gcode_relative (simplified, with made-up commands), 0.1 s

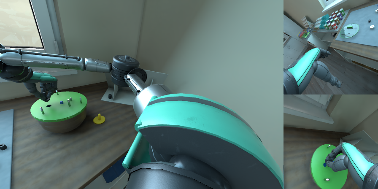R 587 -291 163, 4 -3 -100, 31 -95 4, 0, tips 15 37 124, 24 51 126, 6 53 125, -10 43 56, -22 42 51. L 389 429 212, 0 0 -100, -86 -51 0, 96, tips 15 12 123, 21 -106 124, 4 -106 125, -13 -107 122, -28 -104 102. Base. Head -69 28. Camera 122 -85 471, 22 -82 -53, -91 -36 19

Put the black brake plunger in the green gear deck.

T1 G91 G1 X0.4 Y-0.1 Z-0.5
T1 M100 (thumb) 0.0 -1.0 0.0
